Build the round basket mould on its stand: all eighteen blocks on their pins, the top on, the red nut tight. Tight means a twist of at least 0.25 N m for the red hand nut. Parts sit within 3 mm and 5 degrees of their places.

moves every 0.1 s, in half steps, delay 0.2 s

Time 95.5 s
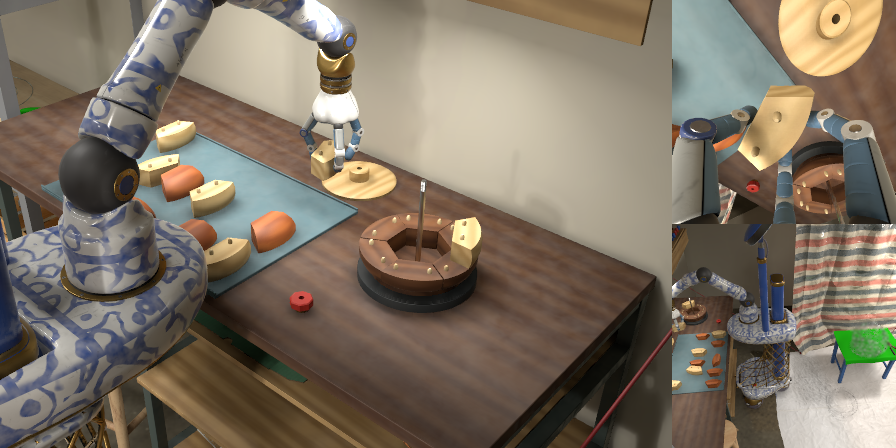C533 R502695614500600501593500463054t500458647i527517645m473517645e448592562

R616482434500416500500i496486496m504486496
R613492432501418498500
R610498429501418498500
R600500428501428498500
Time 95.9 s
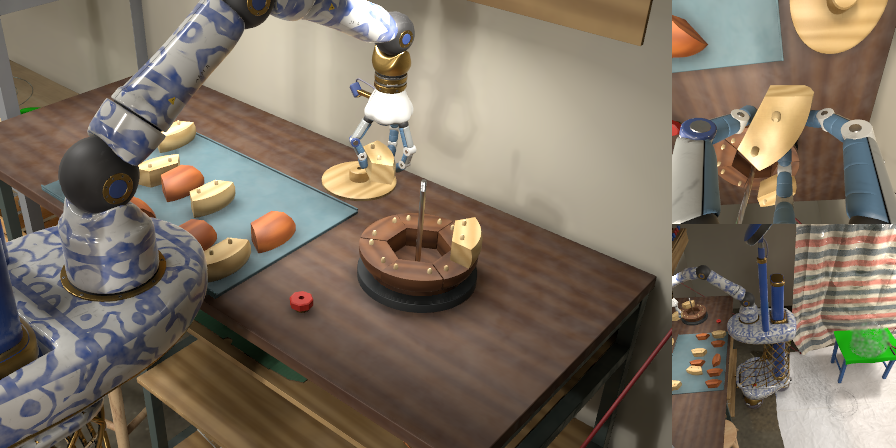C533 R529689600500600500596500529054t500458647i527516645m473516645e463597554

R589500432500442500500
R570502442500460500500
R549504453501478498500
R529504464501490498500
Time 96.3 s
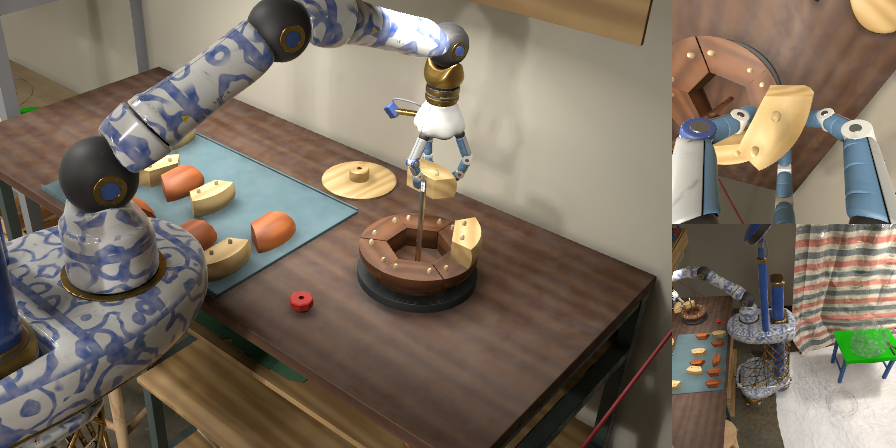C533 R550689586500600500572500569054t500458647i527516645m473516645e477607546

R514502475
R505502486
hold
R497500495
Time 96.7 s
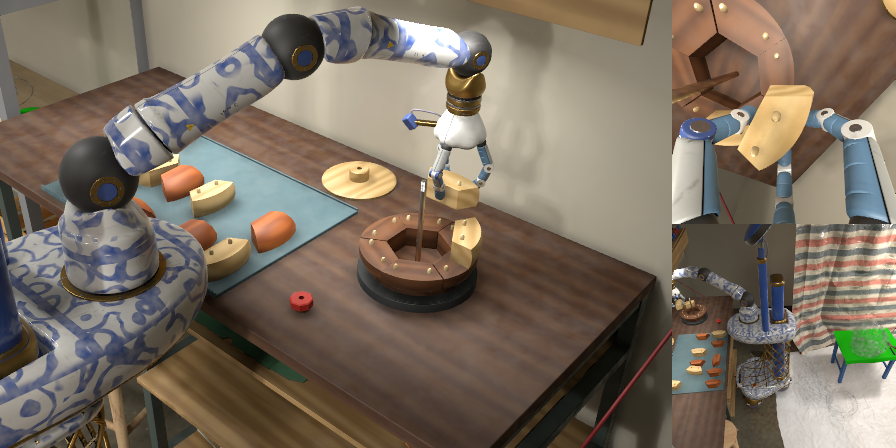C533 R556689580500600500567500574054t500458647i527516645m473516645e482612542

hold
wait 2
R494512495498500499500
R492528493497500500500
R494544495
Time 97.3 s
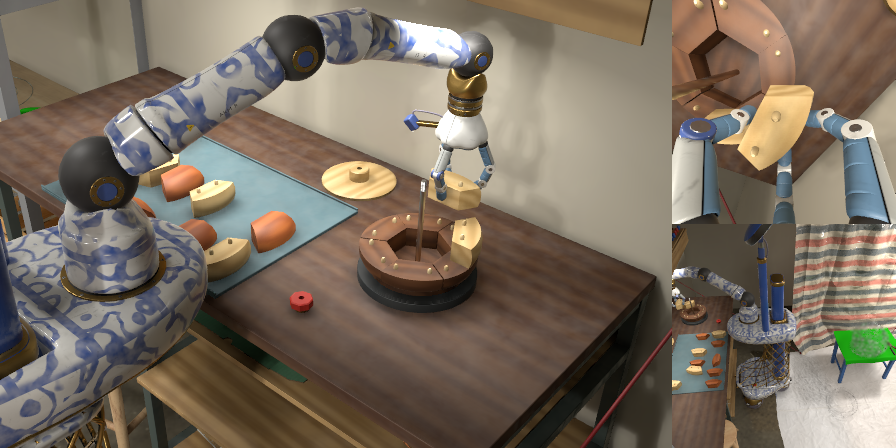C533 R557689579500600500567500574054t500458647i527516645m473516645e483612542

R493552496
R491546495
R491532492
R492520493
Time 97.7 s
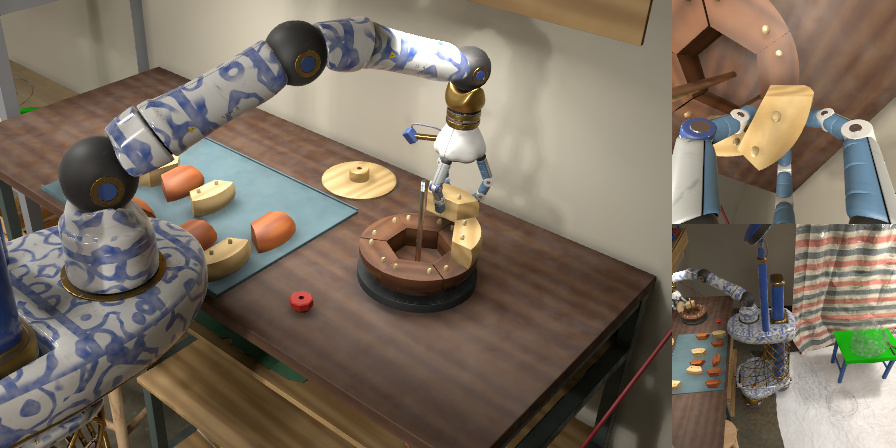C533 R557697579500600499567501574054t500458647i527516645m473516645e484615543

R494516495
R494514498
R495510496
R495504496
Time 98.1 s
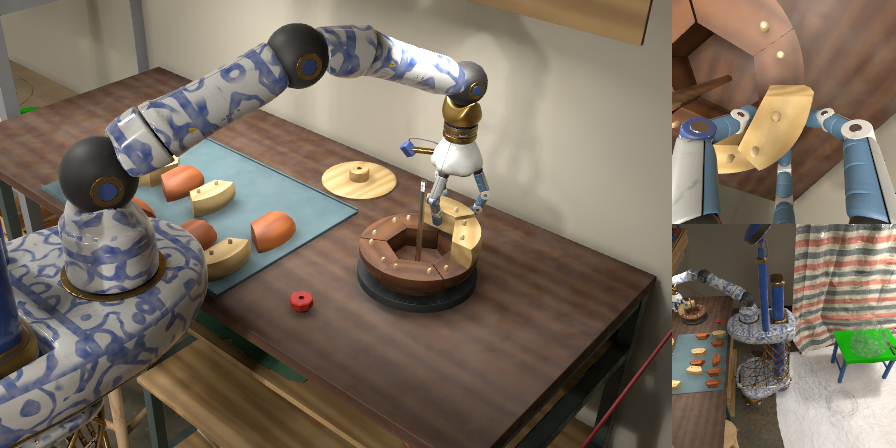C533 R556702578500600499567501574054t500458647i527516645m473516645e484616543

hold
hold
R497502497t500511498i497494499m503495499
Rt500501500i500500501m501500500
Rt500499500i501500500m499500500
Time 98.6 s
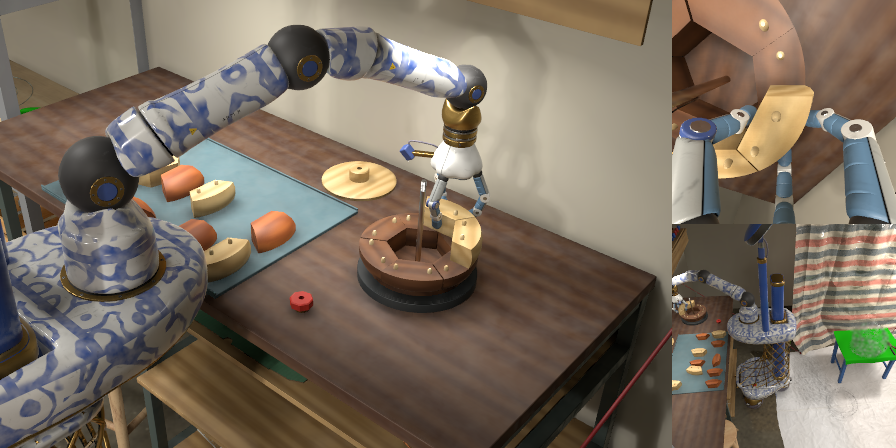C533 R556704578500600499567501574054t500458647i527516645m473516645e484616543

Rt500499500i502500500m498500500
Rt500498500i502500500m497500500
R494500498t500498500i503501500m497501500
Rt500494500i511506500m489505501
Rt500496500m489505501
Rt500499500i508504501m492504501
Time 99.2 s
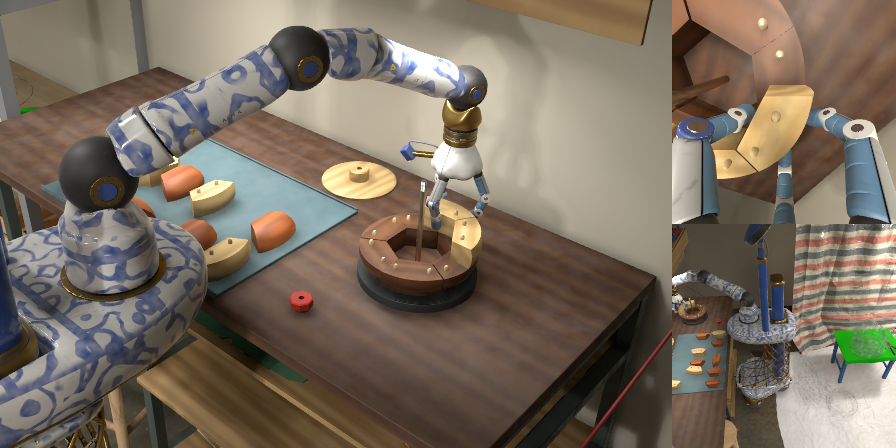C533 R556704578500600499567501574060t500454647i529518646m471518645e484617543

Rt500502500
Rt500503500
Rm499500500
R495492496
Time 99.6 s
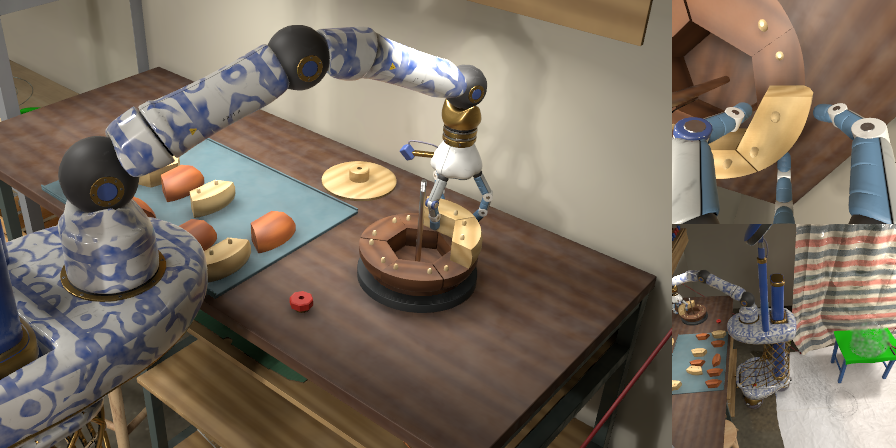C533 R556704579500600499567501574076t500452647i540523647m461523646e484616543

R495480496
R494462498
R492444503
R480442514500502500500
R461458529500508500500
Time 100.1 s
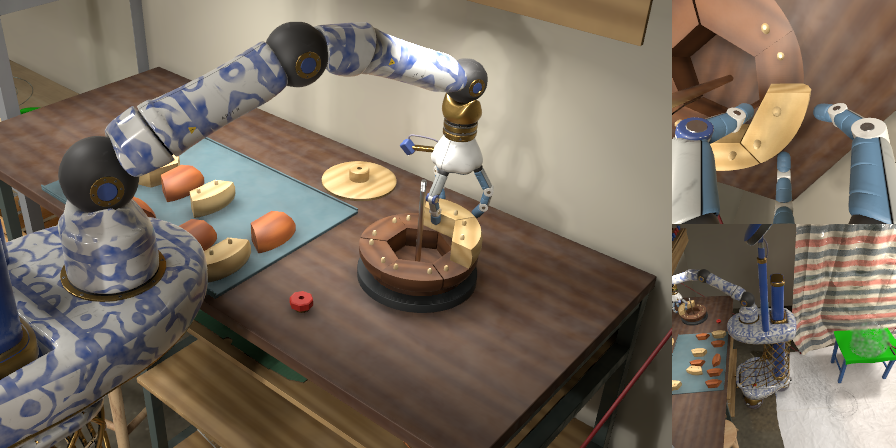C533 R556700578500600499567501574076t500453647i540523647m461523646e484615543

R432480541500522500500
R401492543500542500500
R379498538498560499500
R367498530498572499500
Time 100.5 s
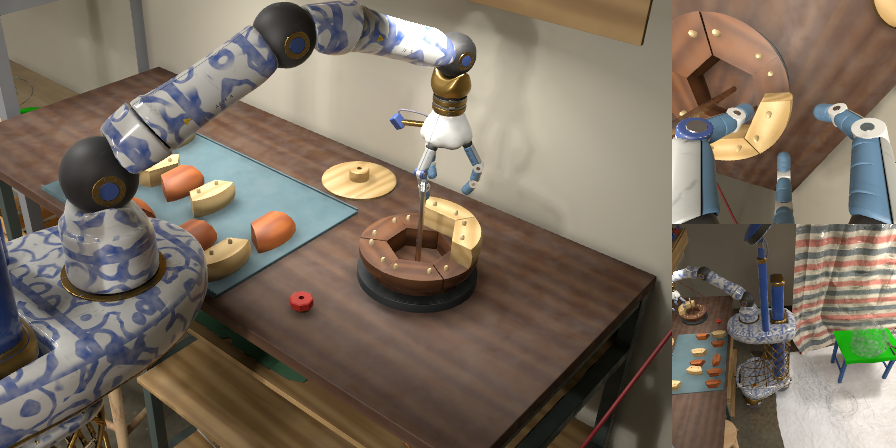C533 R549691584500600499572501569076t500453647i540523647m460523646e478607545

R363500526500578500500
R363502523500580500500
R362510520500580500500
R364522516500580500500
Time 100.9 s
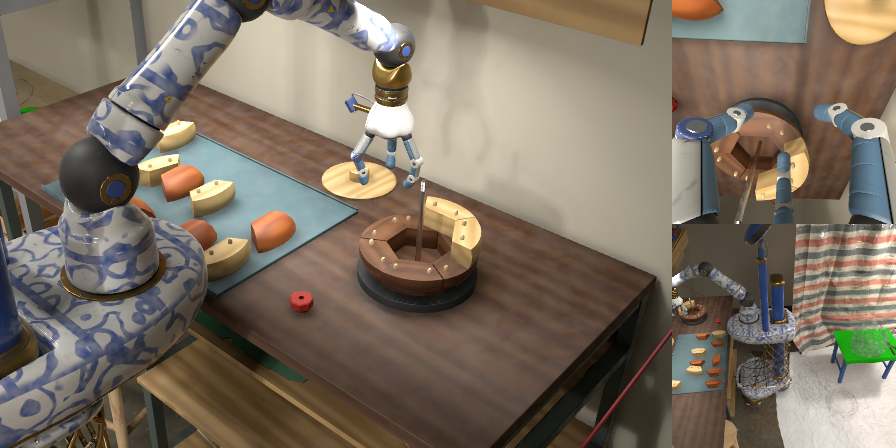C533 R523691592501600499596499528076t500453647i540523647m460523646e461591549

R368532511500578500500
R367538508500580500500
R374536507500572500500
R387534504500556500500
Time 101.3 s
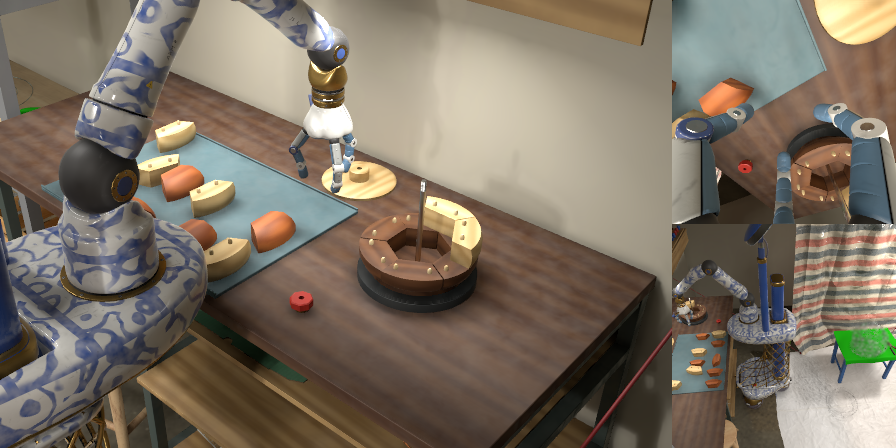C533 R495695596501600500596499471076t500453647i540523647m460523646e444582552

R405530502500538500500
R428526500502520501500
R453518499502508501500
R472512499
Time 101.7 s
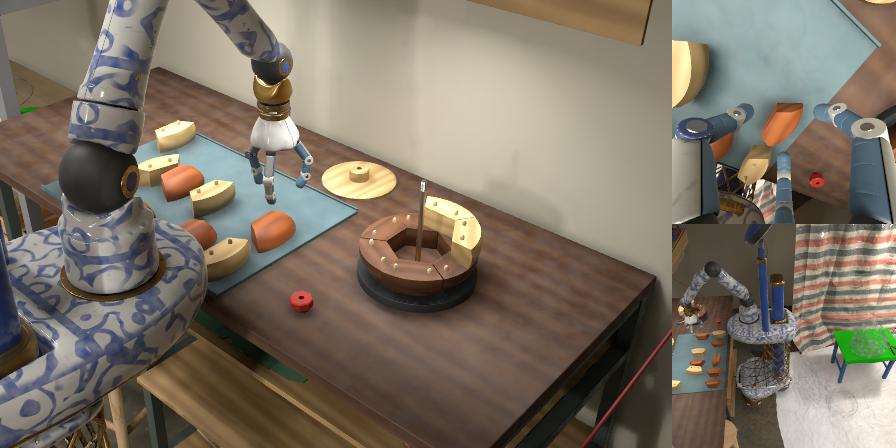C533 R472702598501600500576499435076t500453647i540523647m460523646e431580555

R483506498500502500500
hold
R496500499
hold
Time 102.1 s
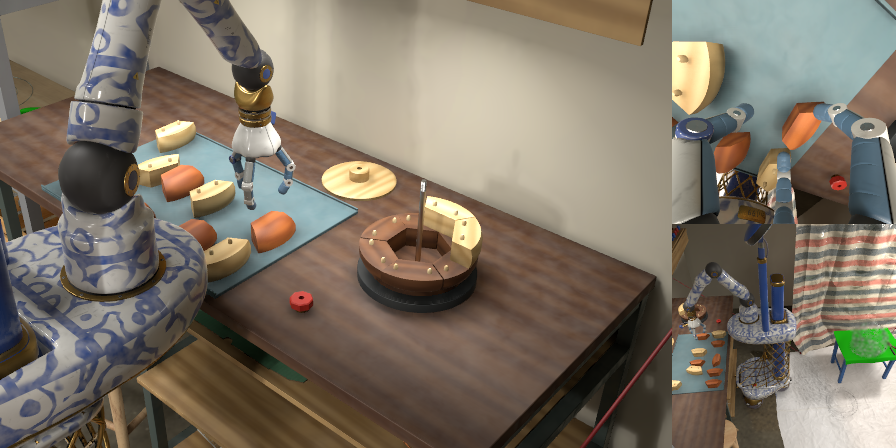C533 R465705598501600500573499432076t500453647i540523647m460523646e428580556

hold
hold
hold
B499506500
B498515500
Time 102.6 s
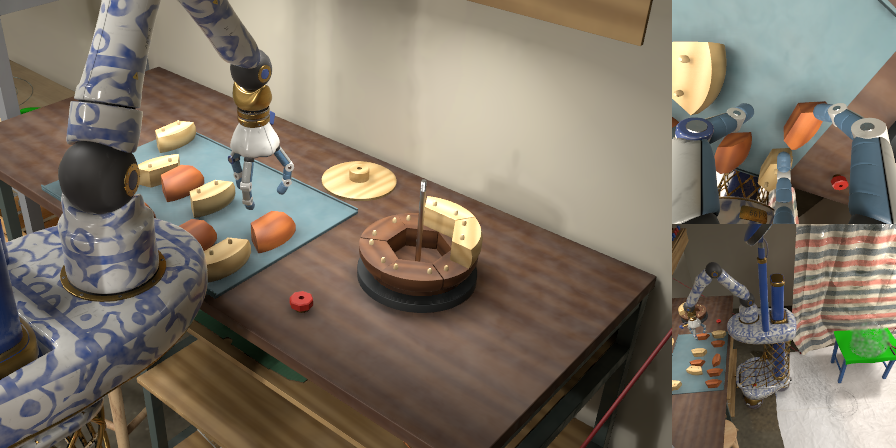C533 R464705598501600500573499432076t500453647i540523647m460523646e428580556

B497527500
B496535500
B495540500
B495541501
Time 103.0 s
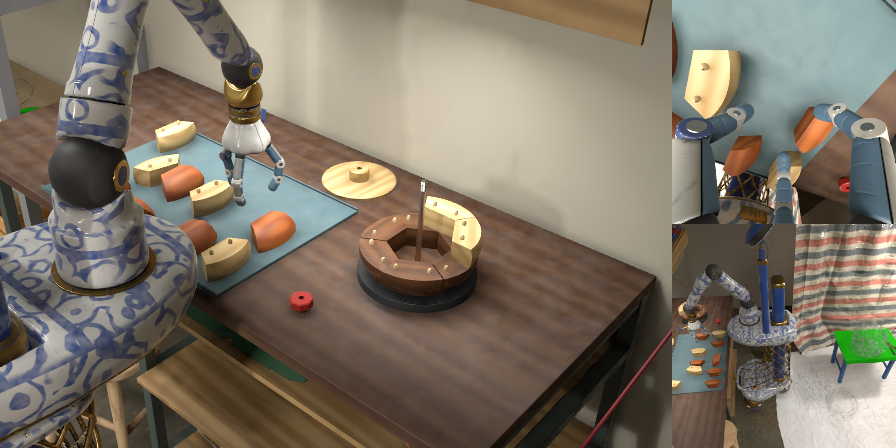C533 R460705601501600500573500432076t500453647i540523647m460523646e424580559

B495540501
R498502499 B496534500
B497525500
B498515500
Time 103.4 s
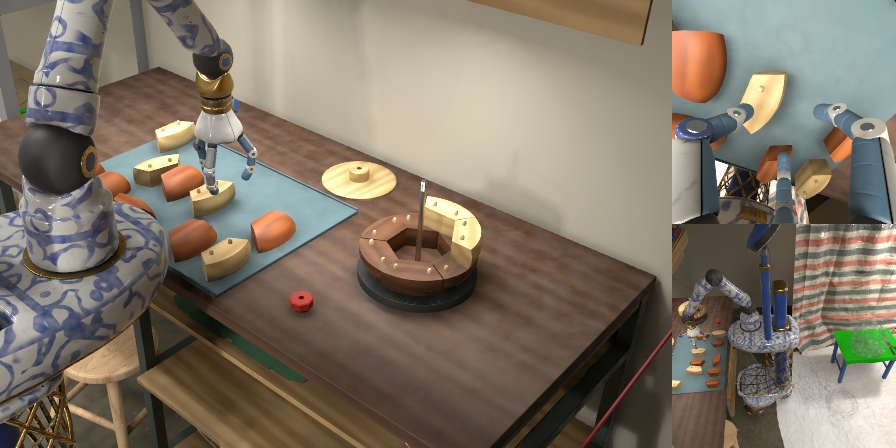C533 R444705612501600500573499432076t500453647i540523647m460523646e410580569

hold
hold
hold
hold
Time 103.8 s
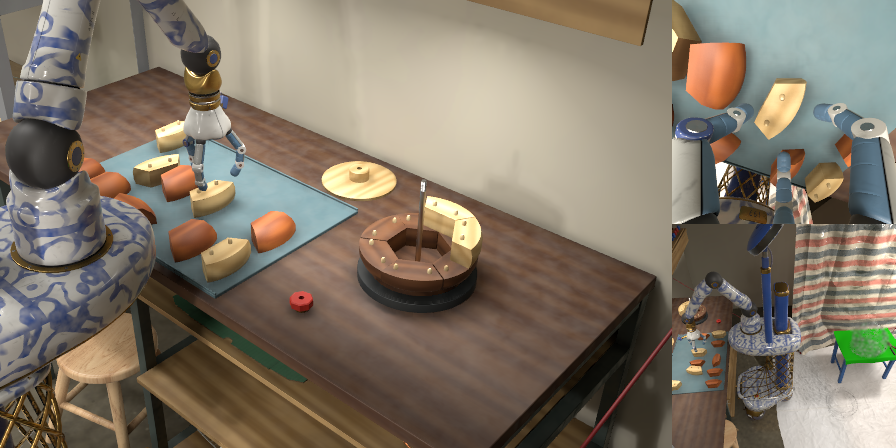C533 R440705615501600500573499432076t500453647i540523647m460523646e404580573

hold
R501518496
R504536493
R502552494
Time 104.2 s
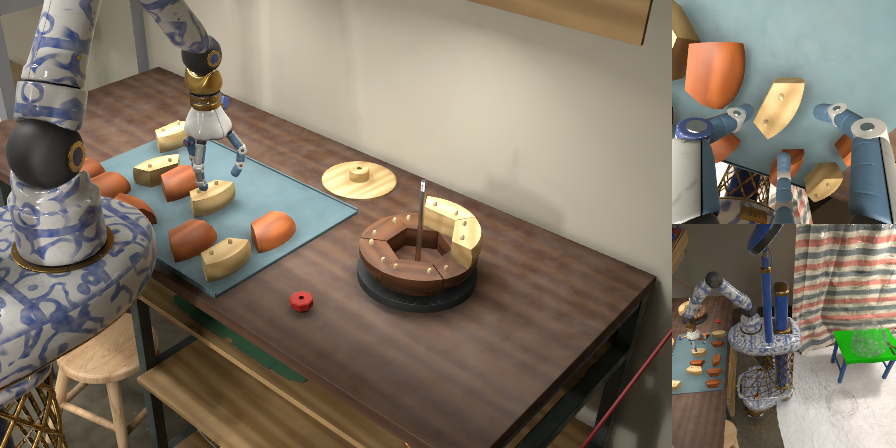C533 R440706615501600500573500432076t500453647i540523647m460523646e404580573

R501556496
R498550496
R498538496
R497520497
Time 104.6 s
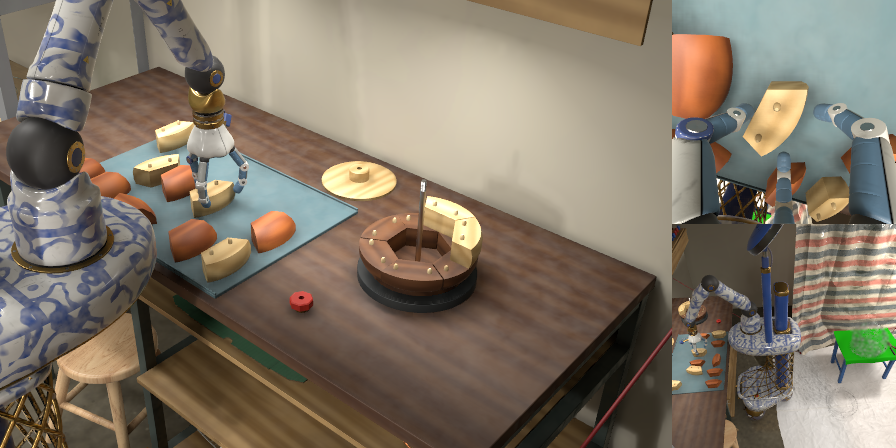C533 R441716615501600500573499432076t500453647i540523647m460523646e407585578

R498506499
hold
hold
hold
Rt500503500i498498500m502499500
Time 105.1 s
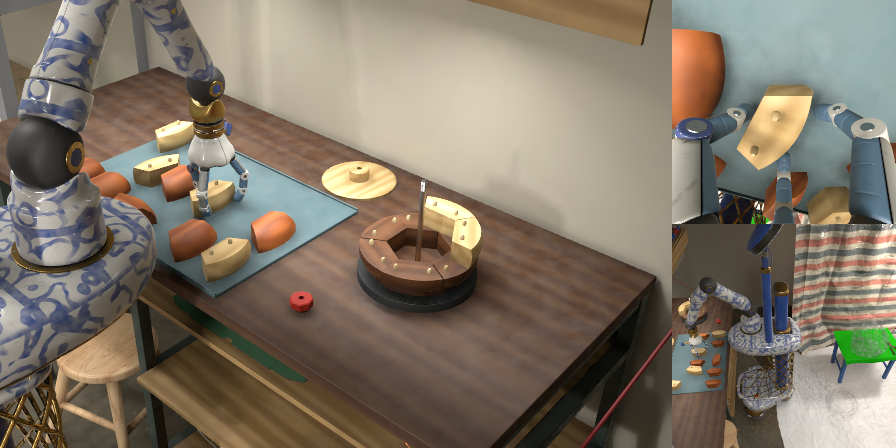C533 R441720615501600500573499432076t500453647i540523647m460523646e409588581

Rt500509500i493496500m507496500
Rt500502500i498499500m502499500
Rt500505499i493496499m507496499
Rt500513497i484491496m516491496
Rt500518495i479488493m521488493
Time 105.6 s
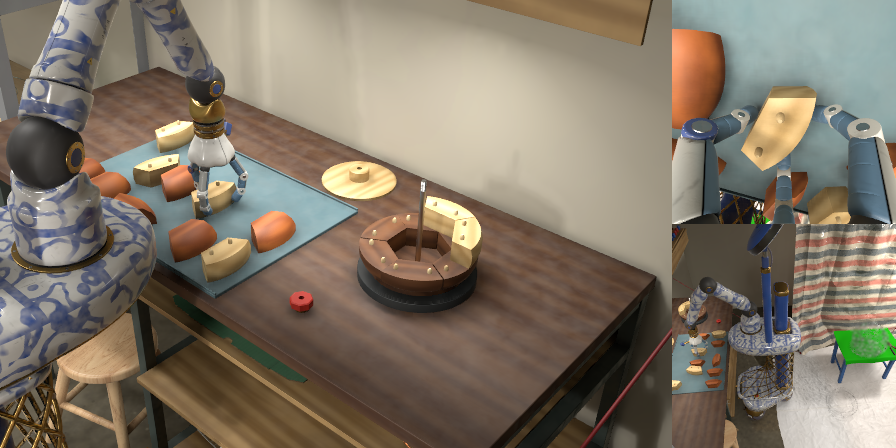C533 R441720615501600500573499432067t500458647i536521647m464520646e409587581

Ri483489494m517489494
Rt500520495i488488495m512488496
R498496499t500519495i491487496m509487496
R498486499i492486496
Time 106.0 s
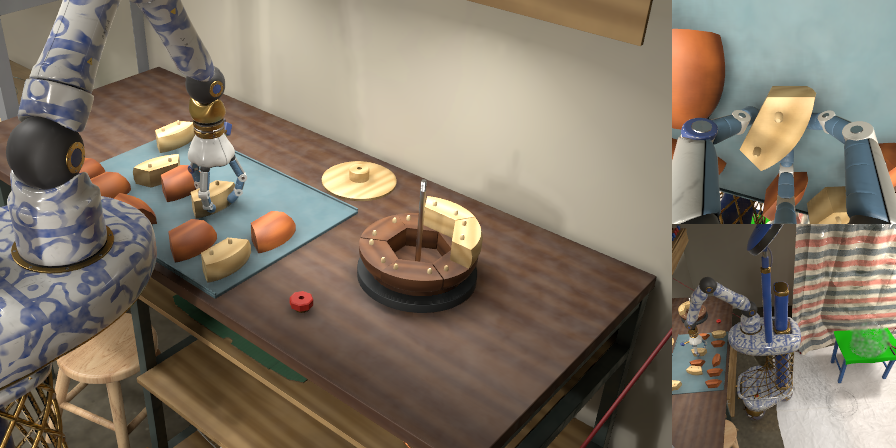C533 R441720615501600500573499432053t500460646i525519645m475519644e409587581

R498470499m508486496
R500444497
R504424493i492485496m507485496
R516428479
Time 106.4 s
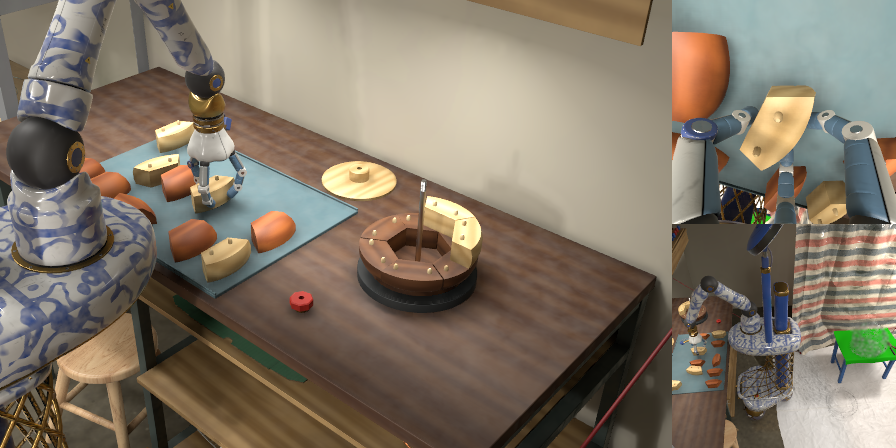C533 R441715615501600500573499432053t500460646i526518645m475518645e408586579

R530444463500502500500i494485496m507485496
R554460438500504500500
R573470417500508500500m506485496
R587476404500512500500
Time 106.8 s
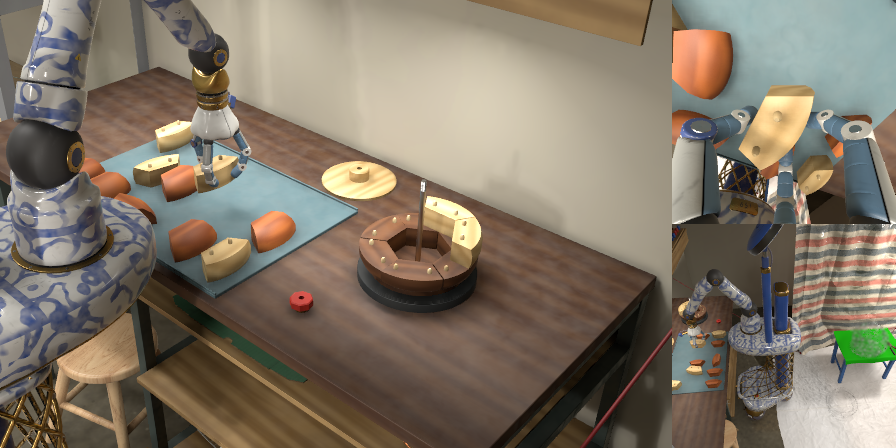C533 R445702609501600501573500431053t500459647i526517645m474517645e405578570

R591476399500514500500i495486497m505485497
R594476399500516500500
R596476400498518499500i496485497m504485497
R597476404498518499500
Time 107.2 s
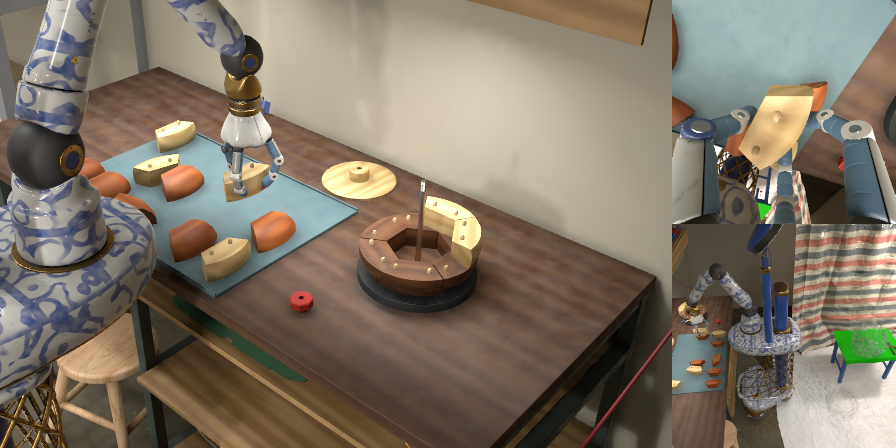C533 R463697590501600501567500425053t500458647i526517645m474517645e411575560

R597476404498518499500
R599478406500518500500
R602480408500518500500
R605488411498518499500
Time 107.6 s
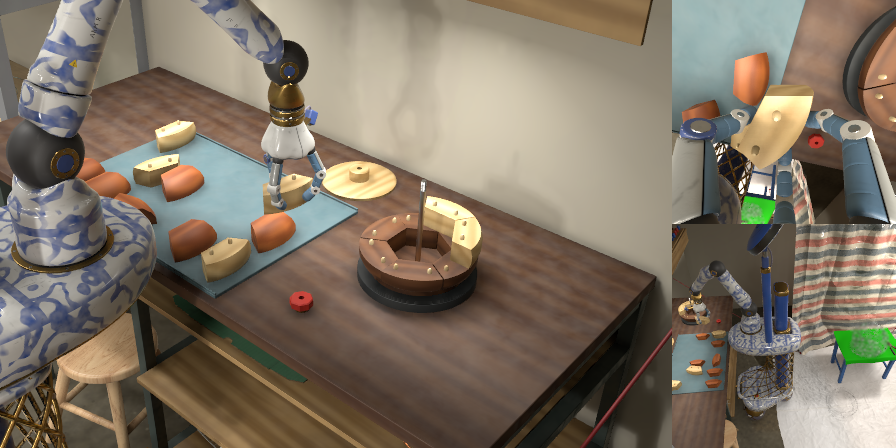C533 R481692572501600501558500418053t500458647i526516646m474516645e420575554

R606494412498518499500
R609500415498518499500
R611502416498518499500
R611502422501516498500
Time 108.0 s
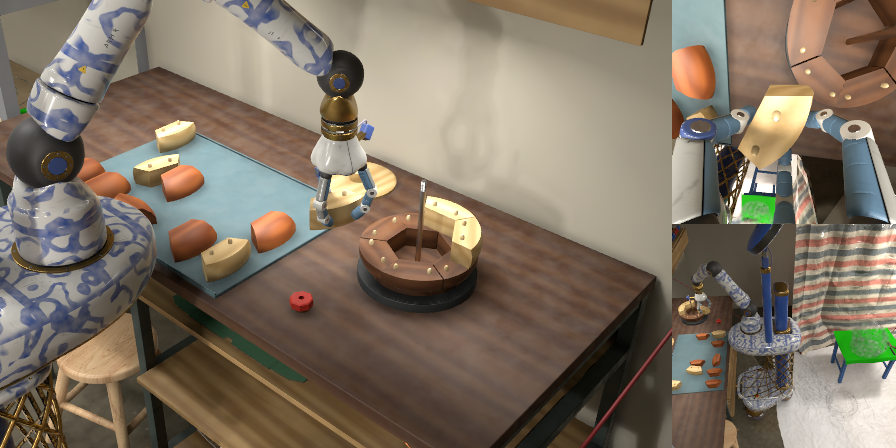C533 R506689552500600500545500411053t500458647i526516646m474516645e433581551

R612500428501516498500
R610502448500512497500
R603502471500508497500
R585504495
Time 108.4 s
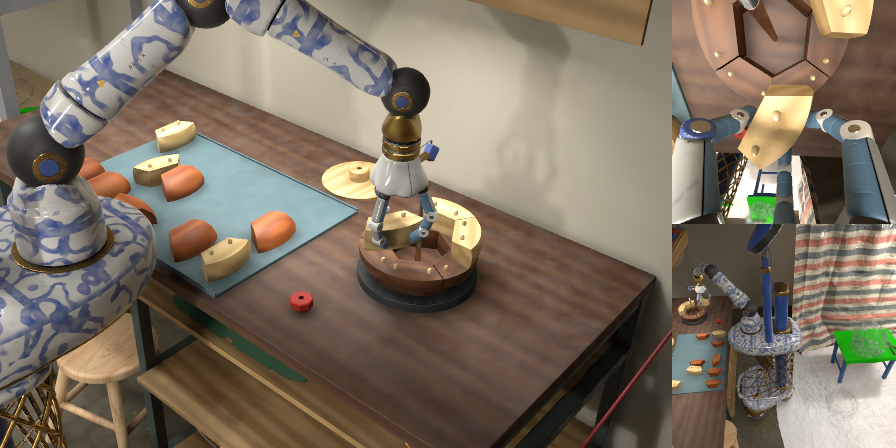C533 R529689536500600500534500406053t500458647i526516646m474516645e451594546

R560506507500502497500
R535504512500502497500
R517502507
R506502502
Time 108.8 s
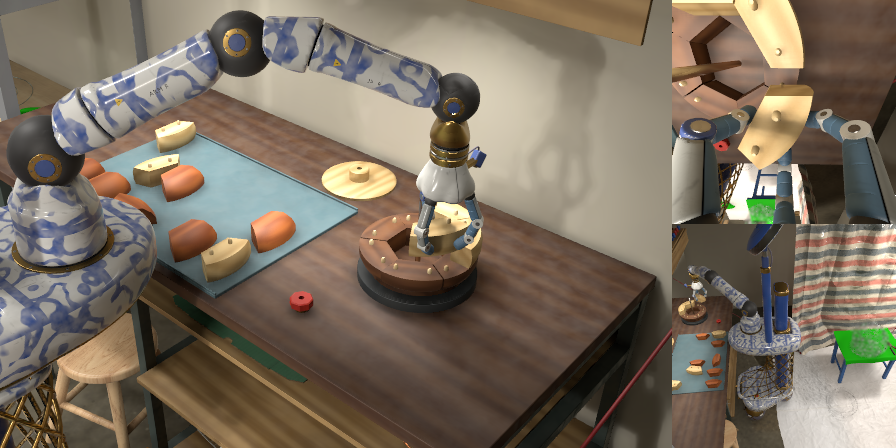C533 R546689534500600500532500405053t500458647i526516646m474516645e463611541

R500502503
hold
R496500499
hold
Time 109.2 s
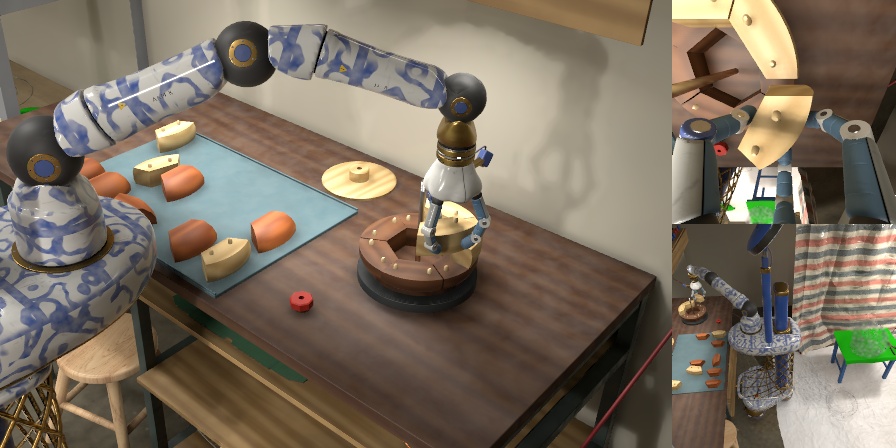C533 R548690535501600500531500405053t500458647i526516646m474516645e465614541

hold
R494510500
R492522503
R492540503
R493550502502500501500
R493546502
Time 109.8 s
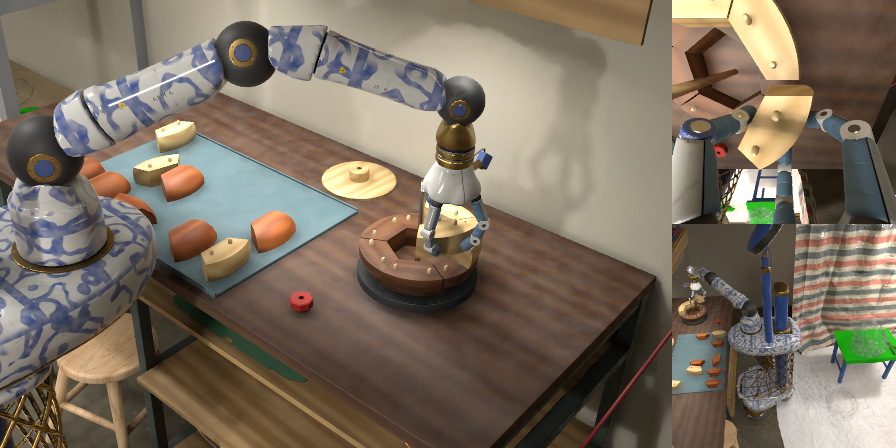C533 R548692536501600500531499405053t500458647i526516646m474516645e465615541

R495532503
R495522503
R494516500
R496512499
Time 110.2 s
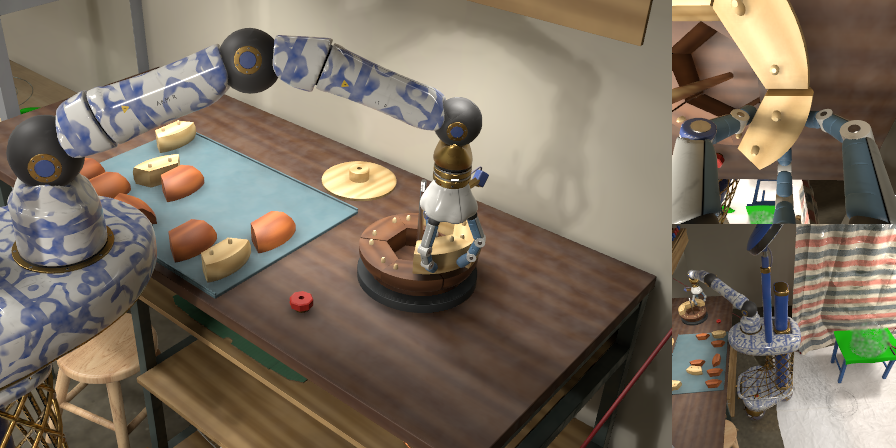C533 R547700537500600500531500405053t500458647i526516646m474516645e467618542

R496510499
R497506497
hold
hold
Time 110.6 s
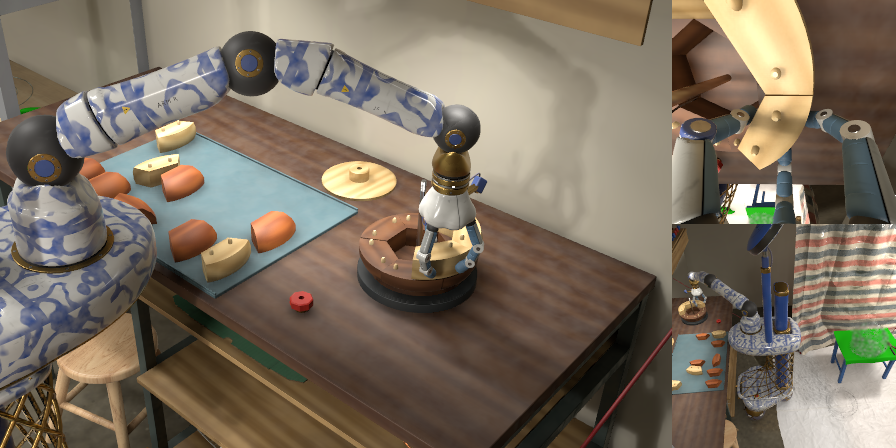C533 R547703537500600500531500405053t500458647i526516646m474516645e467619542

hold
Rt500511498i497495499m503495499
Rt500501500i499500500m501500500
Rt500499500i501500500m499500500
Rt500499500i502500500m498500500
Rt500498500i503500500m497500500
Rt500498500i503501500m497501500
Rt500493499i512506500m488506500
Rt500495500m489505501
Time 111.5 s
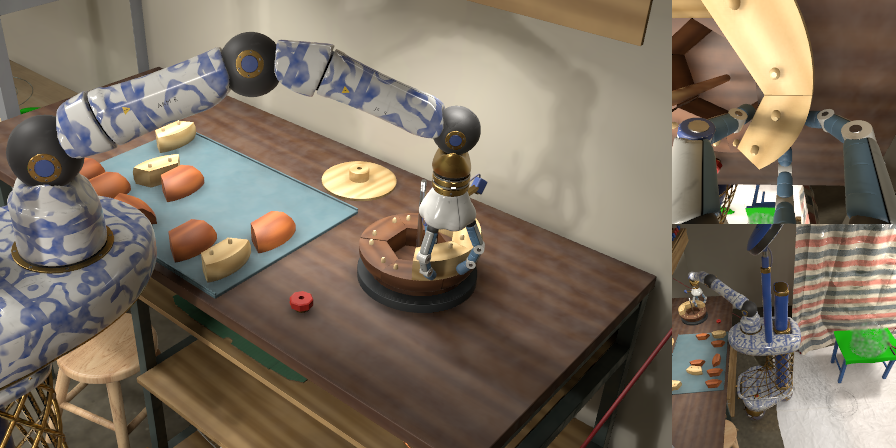C533 R547703537500600500531500405058t500455647i527518646m472518646e467619542

Rt500498500i509504501
Rt500503500
Rt500504500
Rt500504500
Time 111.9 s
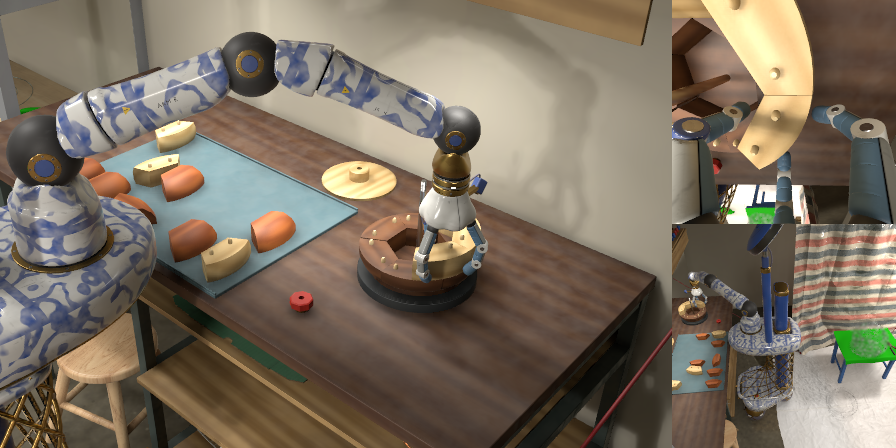C533 R547704537500600500531500405077t500449647i538523646m462522647e467619542

R496492499t500502500
R494478498
R493460496
R488442492
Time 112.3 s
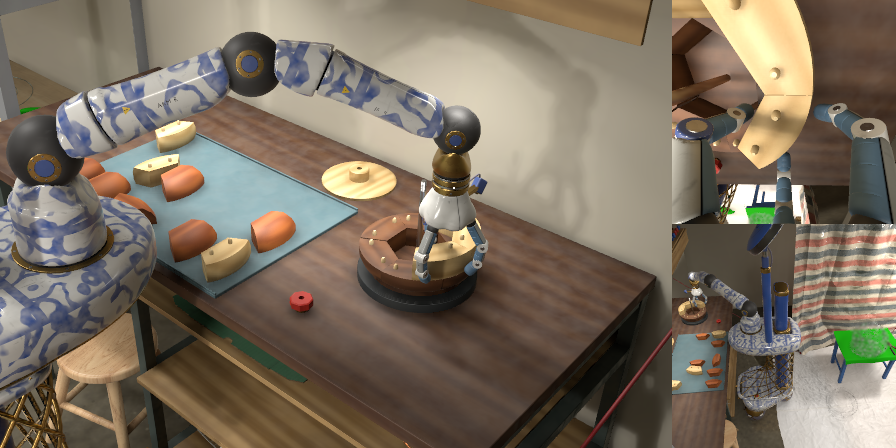C533 R547703537500600500531500405076t500454647i540523647m461523647e467619542

R471444488
R448462481500498500500
R417482485500492500500
R388492500500484500500
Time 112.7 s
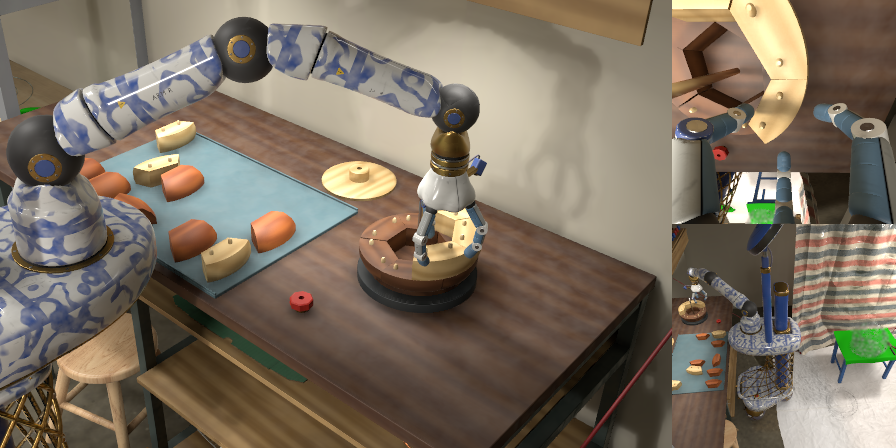C533 R545693536500600500531500405076t500454647i540523647m461523647e464612542

R369496515500478500500
R363500526499476502500
R362502530499474502500
R363504534499472502500
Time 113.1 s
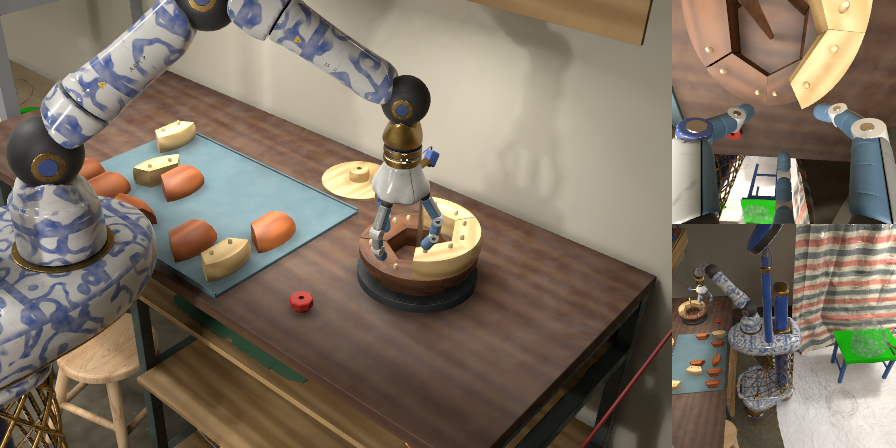C533 R524691536502600501540500409076t500454647i540523647m461523647e449592545

R363510537499472502500
R368520541500472503500
R370530545500472503500
R373534548500472503500
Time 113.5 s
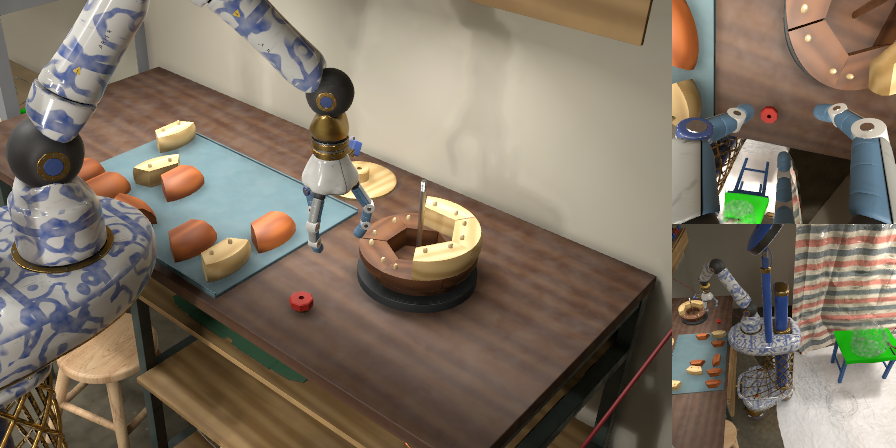C533 R496692543502600500557499418076t500454647i540523647m461523647e431578546

R378536547500476503500
R388534543500480500500
R409530534500486500500
R431528527
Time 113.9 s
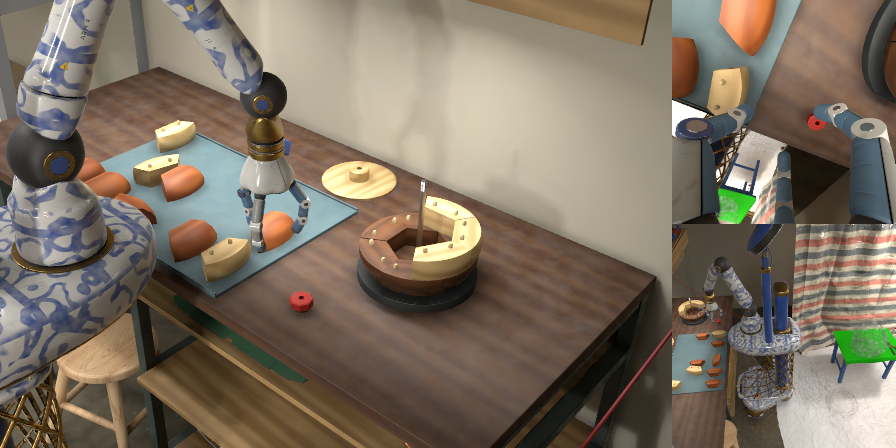C533 R470699554501600501572500430076t500454647i540523647m461523647e418572545

R454524519500498503500
R474518509
R486510504
R494506500
